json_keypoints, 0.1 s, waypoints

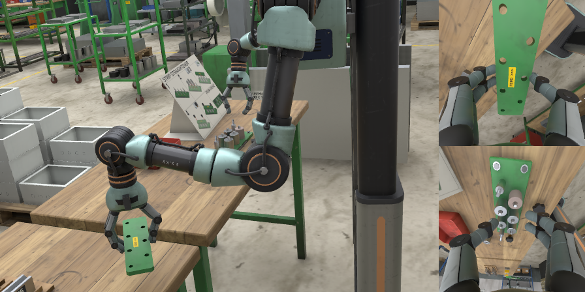R 339 -601 129, 8 32 -94, -99 8 -6, 45, tips 0 -31 146, 12 30 147, -12 30 147. L 443 293 119, 0 0 -100, -92 -39 0, 52, tips 0 37 145, 12 -31 147, -12 -32 147. Base. Camera 13 1227 722, 20 -91 -37, -98 -18 -11
{"right": {"points": [328.8, -639.2, 242.4, 371.0, -603.9, 131.0, 306.8, -598.7, 127.0], "thumb": [0.0, -31.4, 145.6], "index": [11.5, 30.3, 146.6], "middle": [-11.5, 30.3, 146.6]}, "left": {"points": [443.1, 293.1, 239.2, 409.5, 279.0, 119.4, 475.7, 306.7, 119.1], "thumb": [0.0, 37.4, 145.0], "index": [11.5, -31.4, 146.5], "middle": [-11.5, -31.6, 146.8]}, "base": [0.0, 0.0, 0.000]}

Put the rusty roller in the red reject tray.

{"right": {"points": [328.3, -637.0, 217.0, 369.7, -604.3, 104.4, 306.3, -588.9, 104.4], "thumb": [0.0, -32.1, 145.4], "index": [11.5, 30.6, 146.6], "middle": [-11.5, 30.6, 146.6]}, "left": {"points": [442.8, 292.1, 242.5, 416.0, 280.8, 122.6, 468.6, 302.8, 122.4], "thumb": [0.0, 9.8, 137.6], "index": [11.5, -7.4, 139.4], "middle": [-11.5, -7.5, 140.3]}, "base": [0.0, 0.7, 0.000]}
